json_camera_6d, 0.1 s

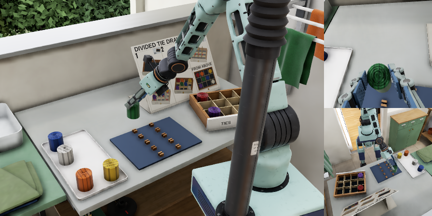R -105 -26 1331, -55 46 69, 55 -42 72, 45. Base. Camera 816, 1 -86 -51
{"arm": {"position": [-0.105, -0.026, 1.331], "rotation": [-0.627, -0.779, 0.019, 0.547, -0.423, 0.722], "gripper": 0.045}, "base": [0.000, 0.000, 0.000]}

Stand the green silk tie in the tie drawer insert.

{"arm": {"position": [-0.057, -0.037, 1.350], "rotation": [-0.601, -0.798, 0.052, 0.597, -0.405, 0.693], "gripper": 0.042}, "base": [0.000, 0.000, 0.000]}
